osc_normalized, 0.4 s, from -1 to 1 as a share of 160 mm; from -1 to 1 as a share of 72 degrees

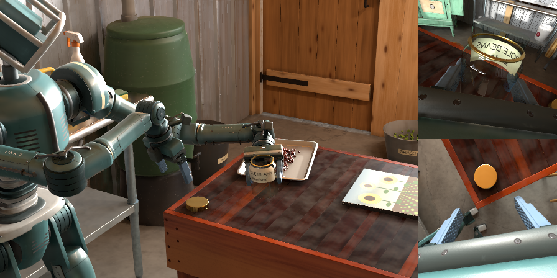R 379 211 134, 7 34 -94, 97 -23 -1, 91. L 572 357 97, 46 -85 -28, -89 -45 -10, 73. Camera 1330 -1073 903, -50 77 -39, 84 54 -3

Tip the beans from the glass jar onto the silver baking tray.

[0.000, 0.000, 0.000, 0.000, 0.000, 0.000, -0.65, 0.081, -0.268, -0.230, -0.065, 0.031, -0.016, -0.16]
